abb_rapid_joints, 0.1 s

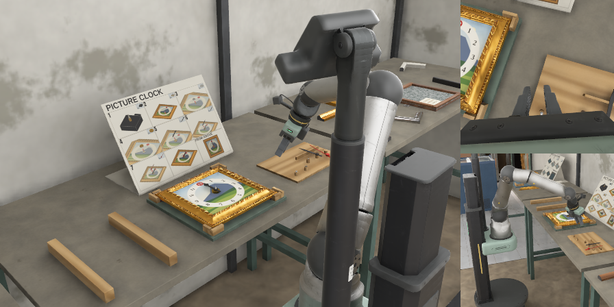R joints 87 32 55 96 -4 52 121, 479 -343 90, 40 16 -90, 37 -93 0, 23. Torso joints 338. Base. Camera -457 782 764, 65 -63 -42, -70 -71 -3
MoveAbsJ [86.5,31.7,54.5,95.6,-4.1,51.6,121.3], vmax, fine, tool0;
g_MoveTo 23.2;
Set_torso [337.9];
Set_base [0.0,0.0,0.0];

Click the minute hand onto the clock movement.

MoveAbsJ [86.8,38.1,53.3,86.0,-8.1,57.3,118.9], vmax, fine, tool0;
Set_base [0.0,0.2,0.0];
